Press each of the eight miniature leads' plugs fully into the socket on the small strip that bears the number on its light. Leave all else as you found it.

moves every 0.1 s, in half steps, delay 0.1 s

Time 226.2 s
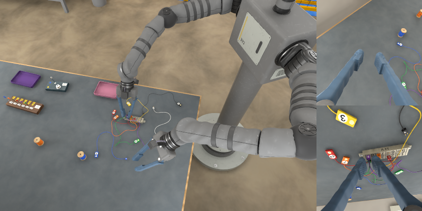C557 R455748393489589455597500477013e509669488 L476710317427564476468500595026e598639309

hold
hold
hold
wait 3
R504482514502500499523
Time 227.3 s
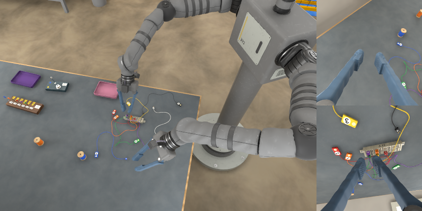C557 R457739399490588454596496471036e507662499 L476710317427564476468500595026e598639309

R525470527478554462500
R523486513474560454500
R521492506473562450500
R522496503475560446500
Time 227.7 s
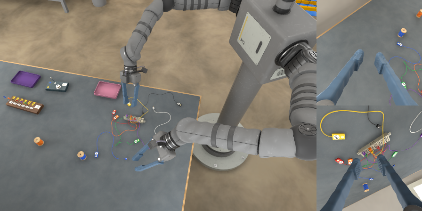C557 R462735403493583444575467442036e507660509 L476710317427564476468500595026e598639309

R523498501475558444500e503508530
R523500499478556441500e503510526
R523500499481554440500
R522502496481552438500
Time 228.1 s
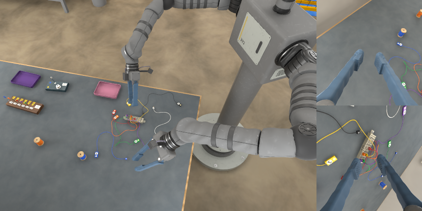C557 R466734403500575434533438429036e507661515 L476710317427564476468500595026e598639309

R522502496482550436500
R521504494485548433500
R520506496487546431500e508550515
R521508494488544429500e510568514
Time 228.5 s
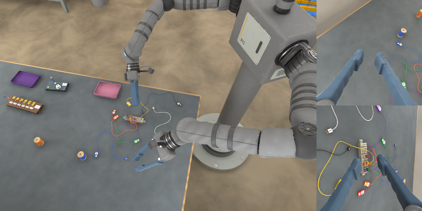C557 R470735402508567426482428433036e508667517 L476710317427564476468500595026e598639309

R520510496491542428500e515578511
R518512495493538427500e518576503
R516514495496536425500e518576495
R519516493498534424500e520574489
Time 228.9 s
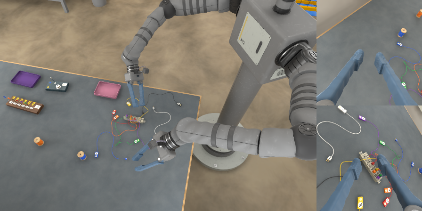C557 R473737401517558420436445446036e511681518 L476710317427564476468500595026e598639309

R517518493501532423500e522572482
R516524495502530423500e523570473
R514528496504528426500e524566468
R512532495503520442500e520552468
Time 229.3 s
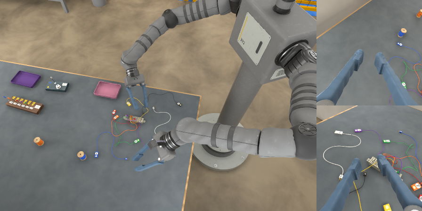C557 R476741400527548417409484461036e515693514 L476710317427564476468500595026e598639309

R507530496503512463500e516538476
R505522497501506484500
hold
hold
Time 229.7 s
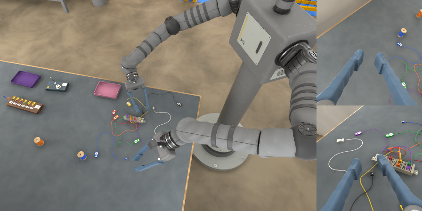C557 R477745400530544415406500466036e517699511 L476710317427564476468500595026e598639309

hold
R498504501500500500478
R497510503
R497518503e508518494
R499524502e513524491
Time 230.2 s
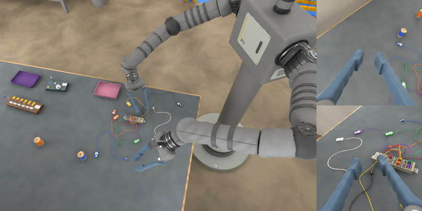C557 R477747400530544415406500467036e518700510 L476710317427564476468500595026e598639309

R499526502e514524490
R499526502e511520491
R500522500e511518493
R502520501e510516495
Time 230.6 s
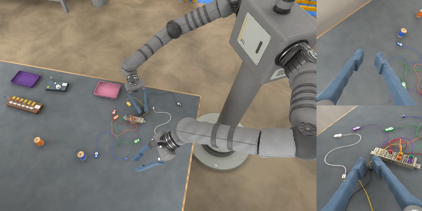C557 R477751400530544415406500467014e520704508 L476710317427564476468500595026e598639309

hold
hold
hold
R502510499500500500493
hold
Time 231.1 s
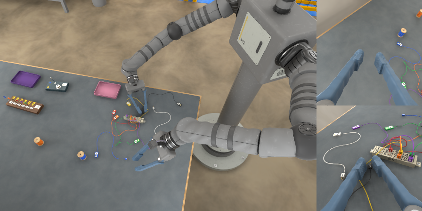C557 R477752400530543415406500467014e520704507 L476710317427564476468500595026e598639309

hold
R502510499502500501500
hold
hold
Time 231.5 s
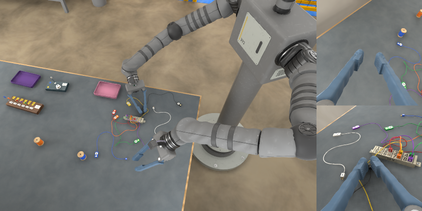C557 R477752400530543415406500467007e520705507 L476710317427564476468500595026e598639309

hold
R502508501502500501496
hold
hold
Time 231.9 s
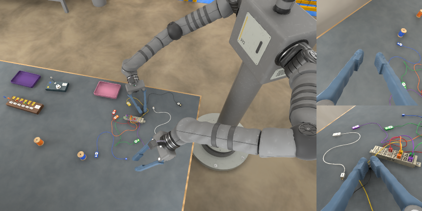C557 R477752400529544415406500467006e520704508 L476710317427564476468500595026e598639309

R502508501500500500509
hold
hold
hold
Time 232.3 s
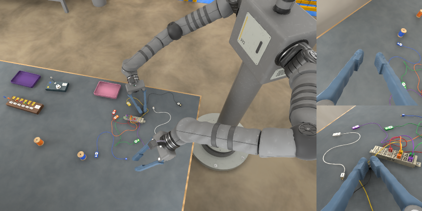C557 R477752400529543415406500467006e520705508 L476710317427564476468500595026e598639309

hold
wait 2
R499490510
R492470519502498501500
R484448518501496511500
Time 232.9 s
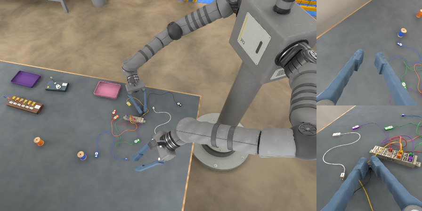C557 R477751401529544415406500467007e520704510 L476710317427564476468500595026e598639309

R481438509500492521500
R484444497499490531500
R486454492497488537500
R490466486497486539500
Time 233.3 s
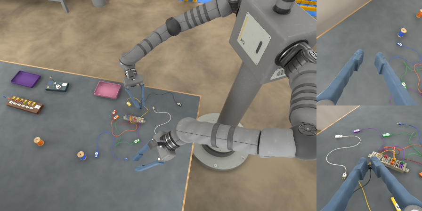C557 R474741403527548416408487463007e518699513 L476710317427564476468500595026e598639309

R491472483498484541500
R491476481498484541500
R491478481500484540500
R491482481500484540500
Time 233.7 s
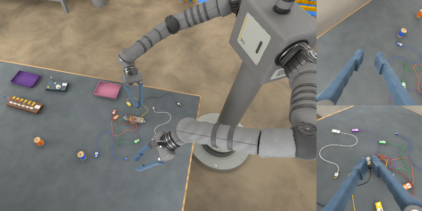C557 R472736400522553418419463455007e516697512 L476710317427564476468500595026e598639309

R493484481500484540500
R493488483502482540500
R493488483502482540500
R493490483503482539500
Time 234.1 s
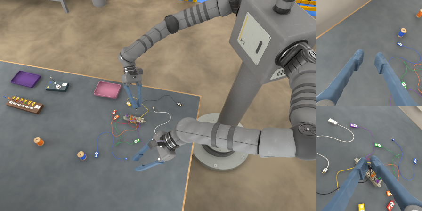C557 R470733396517558421436445446007e515695510 L476710317427564476468500595026e598639309

R494490486503480539500
R494492486505480537500
R494494486505478537500
R493496488505478537500
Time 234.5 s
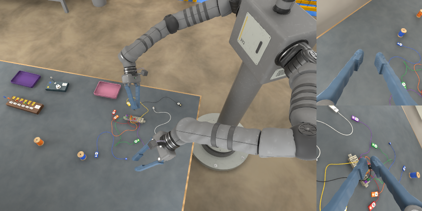C557 R469731393512564424458433438007e514693507 L476710317427564476468500595026e598639309

R495496490505478537500
R495496490508478536500
R495498490508476536500
R495498490508474534500
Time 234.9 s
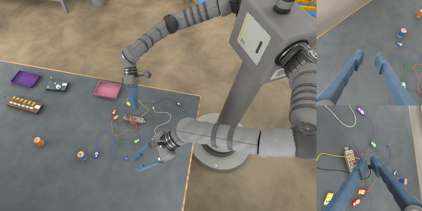C557 R468731391507569428484429431007e514691505 L476710317427564476468500595026e598639309

R496500493508474534500
R496498493508474534500
R495500494508474534500
R495500494511474533500
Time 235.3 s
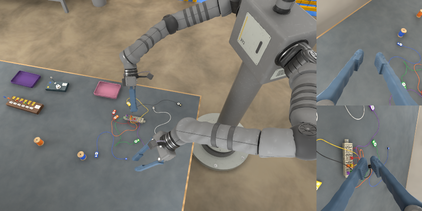C557 R467730390503573432511432427007e513690502 L476710317427564476468500595026e598639309

R497502495511472533500
R497502497512472531500
R498502499512472531500
R498502501512470529500
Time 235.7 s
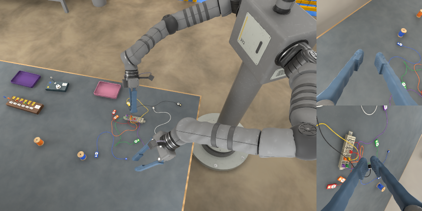C557 R467731389499578437537442427007e512688500 L476710317427564476468500595026e598639309

R498502499512470529500
R498502501513470527500
R499504504513468527500
R500504506513468527500
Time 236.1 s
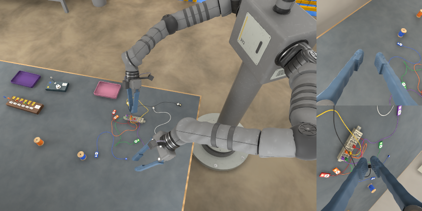C557 R466731389496582443560456433007e512686497 L476710317427564476468500595026e598639309

R500506506513468527500
R502504507513468525500
R501506509516466524500
R500508513516466524500
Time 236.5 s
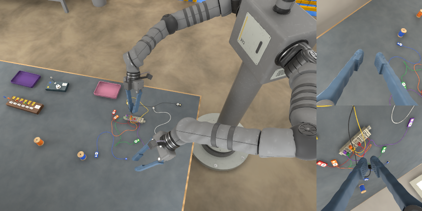C557 R467732391493586449579473444007e512685496 L476710317427564476468500595026e598639309

R502512513514466521500
R502514513514464521500
R505518512515464519500
R504530514516466517500e499498496
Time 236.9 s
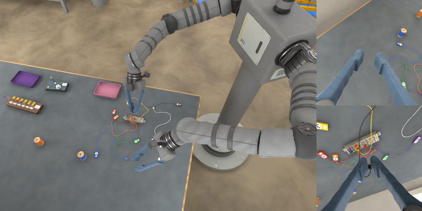C557 R467734393492589455592489462007e511684495 L476710317427564476468500595026e598639309

R505542512514470515500
R501550509509480511500
R501548502
R500532500
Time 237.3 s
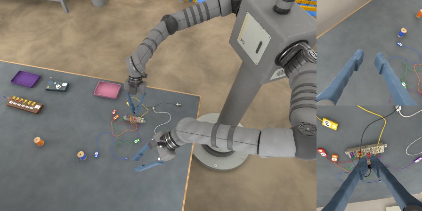C557 R468742395491592461597500478007e512686494 L476710317427564476468500595026e598639309

R500514500
hold
hold
hold
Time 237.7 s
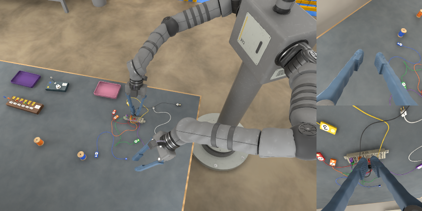C557 R468745395491592461598501478007e513687494 L476710317427564476468500595026e598639309

hold
R499512502494500500490
R499522504489502501500
R498528506
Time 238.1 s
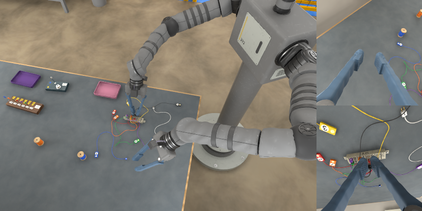C557 R467747395491590458597500477007e513689496 L476710317427564476468500595026e598639309

R499522502
R500516500
R500510500
R500508500
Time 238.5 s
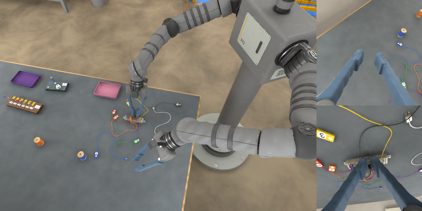C557 R467750395490590457597500477006e514691497 L476710317427564476468500595026e598639309

R500508500
R500508500
R500508500
R502508501
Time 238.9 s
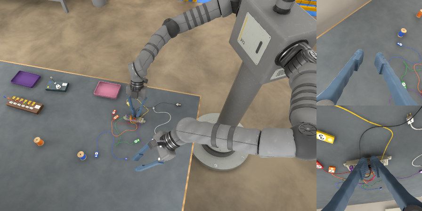C557 R467750395490589457597500477006e514692497 L476710317427564476468500595026e598639309

R502510501
hold
hold
R500506500
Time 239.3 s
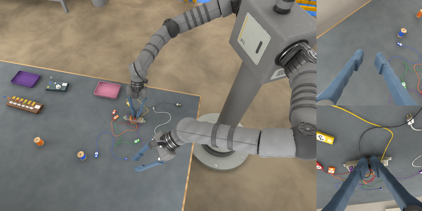C557 R467751395490589456597500477006e514692497 L476710317427564476468500595026e598639309

hold
hold
R500508500
R502512501
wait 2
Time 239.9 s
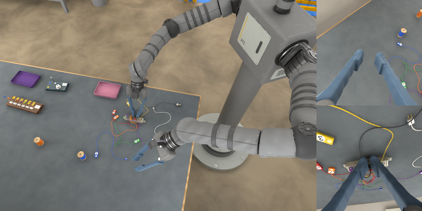C557 R467752395490589456597500477006e514693497 L476710317427564476468500595026e598639309

hold
hold
hold
R500500500500500500500
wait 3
R500500500500500500510
R500500500500500500505
hold
hold
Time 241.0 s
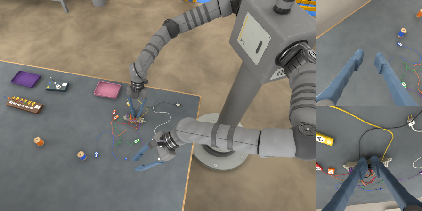C557 R468752395490589456597500477013e514693497 L476710317427564476468500595026e598639309

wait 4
R498496501
R499492504501500498500
R498482506
R500476508
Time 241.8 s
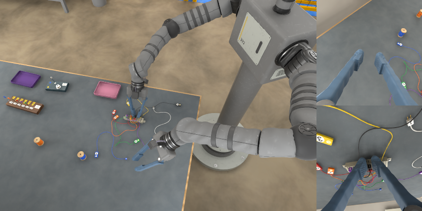C557 R468751396490589456597500477011e514692498 L476710317427564476468500595026e598639309

R501474509
R503476511
hold
R501492502
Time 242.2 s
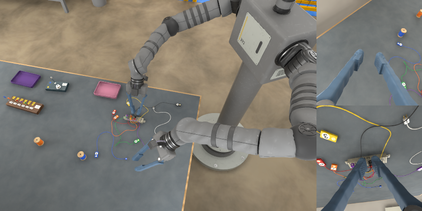C557 R468746397490589456597500477011e513690500 L476710317427564476468500595026e598639309

hold
hold
hold
R502480513502500501525
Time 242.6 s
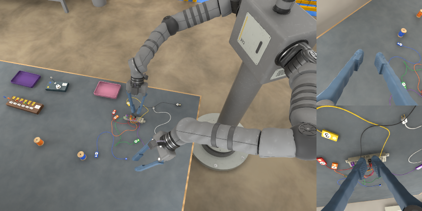C557 R468746398490589456597499477011e513690500 L476710317427564476468500595026e598639309

R508460530501498502500
R511444545501486511500
R515444553502474520500
R514456544504456535500
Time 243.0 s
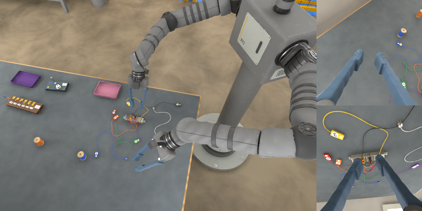C557 R470737404488589456599506484036e512687509 L476710317427564476468500595026e598639309

R510474530507442544500
R507490517511434552500
R505496510513434554500
R506500508517436555500
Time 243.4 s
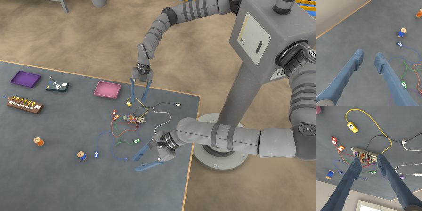C557 R471734409477586455591536523036e513688517 L476710317427564476468500595026e598639309

R507500504520438556500
R508504502525438556500
R510506501529440555500
R508508500534440554500
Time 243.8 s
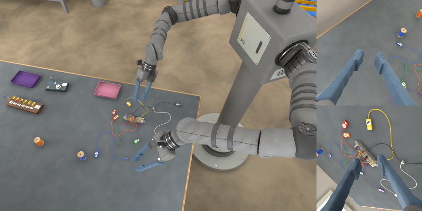C557 R473734410465583456557556560036e514688519 L476710317427564476468500595026e598639309

R511510499536442555500
R511512497540444554500
R512514495543446551500
R512514493547446550500
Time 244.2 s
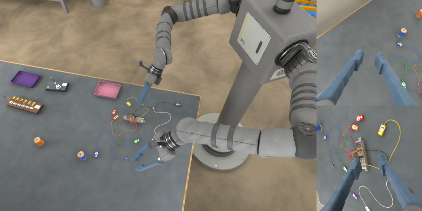C557 R475737409452579461511550586036e513687518 L476710317427564476468500595026e598639309

R512518493551448547500
R514520494553450545500
R514522494556450544500
R514528494559452541500
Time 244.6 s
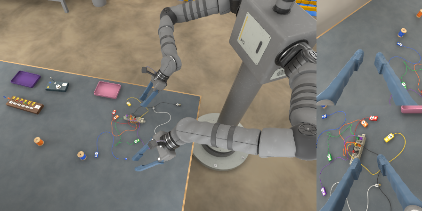C557 R477740408441575469471516594036e512685512 L476710317427564476468500595026e598639309

R512530493560456537500
R512532495548468527500
R507528498532478518500
R504520499
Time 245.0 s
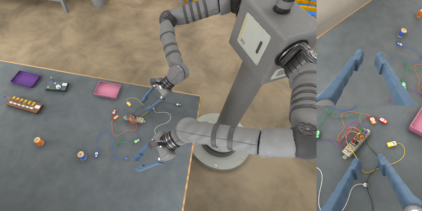C557 R479746407433571477450480584036e511684503 L476710317427564476468500595026e598639309

R502510499506496502500
hold
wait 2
R499500498500500500470
R499502496
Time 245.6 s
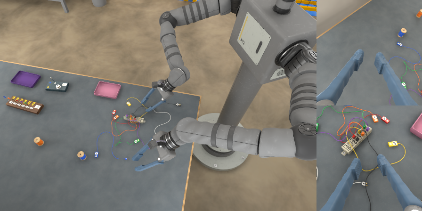C557 R479747407433571478449478583036e511685503 L476710317427564476468500595026e598639309

R499510496
R501516496
R501520498
R500518500
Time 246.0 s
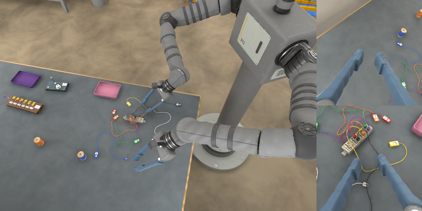C557 R479749406433571478449478583036e512686502 L476710317427564476468500595026e598639309

R500516500
R500512500
R502510501
R502510501
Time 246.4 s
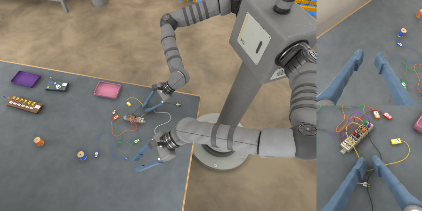C557 R479751406433571478449478583002e512687501 L476710317427564476468500595026e598639309

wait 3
R500504500
R500506500
R502506492
R506506481
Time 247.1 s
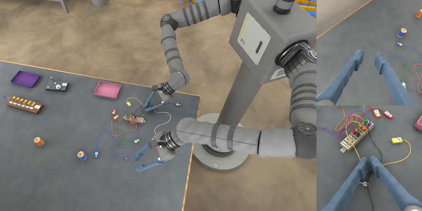C557 R480752406433570478449478583002e512688501 L476710317427564476468500595026e598639309

R510506466
R516506453
R516506446
R517506445
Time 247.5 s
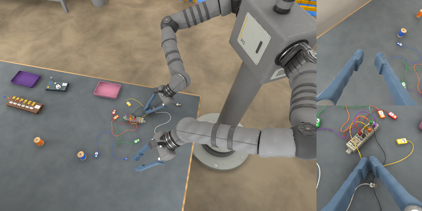C557 R481752400433571478449477583001e513689494 L476710317427564476468500595026e598639309

R512506453
R509504465
R506502481
R503498490
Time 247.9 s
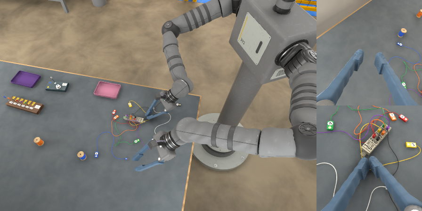C557 R483752393433571478449477583002e514689488 L476710317427564476468500595026e598639309

R501490496
R501482498
R500474500
R499476502
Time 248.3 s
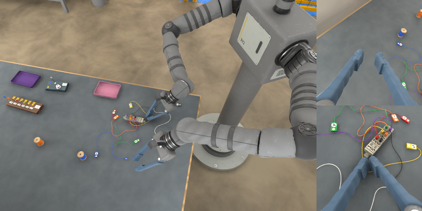C557 R483750392433571478449478583002e514688488 L476710317427564476468500595026e598639309

R499484502
hold
hold
hold
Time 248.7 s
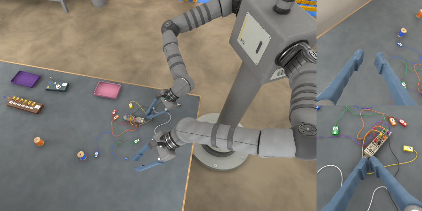C557 R483748393433571478449478583002e514687488 L476710317427564476468500595026e598639309

R499482502498510499534
R500468506497522497500e499486481
R502462513496544493500
R504470522495564490500
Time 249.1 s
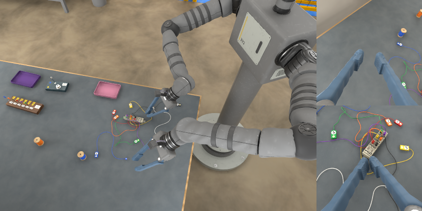C557 R483743394432572485459480589018e514686485 L476710317427564476468500595026e598639309

R506480527493578488500
R508488530491582487500
R508494530491584489500
R510498530490584491500
